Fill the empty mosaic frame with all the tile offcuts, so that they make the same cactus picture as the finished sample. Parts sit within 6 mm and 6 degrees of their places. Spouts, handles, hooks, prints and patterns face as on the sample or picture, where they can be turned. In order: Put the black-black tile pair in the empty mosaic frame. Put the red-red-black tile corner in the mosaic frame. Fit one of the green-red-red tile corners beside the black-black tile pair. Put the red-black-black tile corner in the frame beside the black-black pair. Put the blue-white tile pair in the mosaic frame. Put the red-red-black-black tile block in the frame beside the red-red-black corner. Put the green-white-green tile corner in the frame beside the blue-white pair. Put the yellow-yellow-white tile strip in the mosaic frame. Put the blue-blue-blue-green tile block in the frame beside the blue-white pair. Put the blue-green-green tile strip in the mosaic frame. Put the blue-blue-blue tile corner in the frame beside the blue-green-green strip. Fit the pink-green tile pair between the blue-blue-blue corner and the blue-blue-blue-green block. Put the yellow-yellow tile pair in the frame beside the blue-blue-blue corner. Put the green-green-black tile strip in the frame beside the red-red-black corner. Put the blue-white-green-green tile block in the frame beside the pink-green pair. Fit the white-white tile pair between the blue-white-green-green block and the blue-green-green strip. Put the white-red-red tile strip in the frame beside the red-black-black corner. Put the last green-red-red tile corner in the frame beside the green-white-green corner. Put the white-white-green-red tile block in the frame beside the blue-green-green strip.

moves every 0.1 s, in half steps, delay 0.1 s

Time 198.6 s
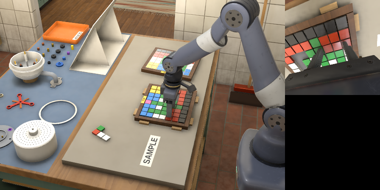C538 R529747547499600499471499404057e575624515

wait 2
R500486500
R496476498500498500500
R476478489500494500500
R453486479500488500533
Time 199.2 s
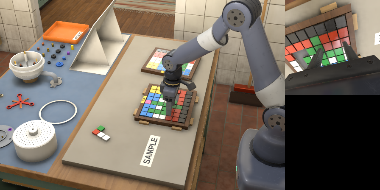C538 R528744546499600499472499404057e576624514

R431494469500476500500
R416498463502464501500
R407500458502456501500
R405500458500452500500
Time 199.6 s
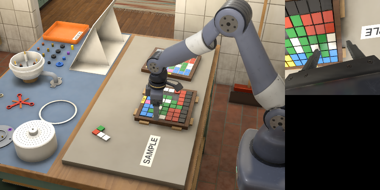C538 R509743538499600500498500400086e566628510

R406498460500452500500
R402498459500452500500
R405500458499452502500
R403500457499452502500
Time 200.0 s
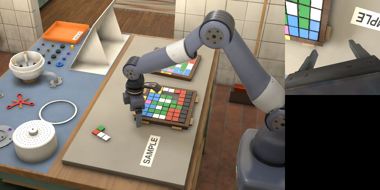C538 R488743529500600500534500406090e554637507

R405500458501452503500
R409502459501452503500
R418506463499454502500
R426512469500460500500
